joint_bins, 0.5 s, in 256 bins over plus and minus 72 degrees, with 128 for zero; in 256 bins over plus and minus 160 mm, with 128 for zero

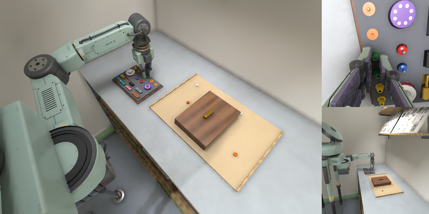R joints -92 94 83 97 -95 -96 85, 609 358 39, 0 0 -100, -100 2 0, 11. Torso joints 593. Base. Camera 330 -181 587, 32 48 -81, 81 -59 -3

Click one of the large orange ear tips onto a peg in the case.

128 128 128 128 128 127 128 57 128 128 128 128
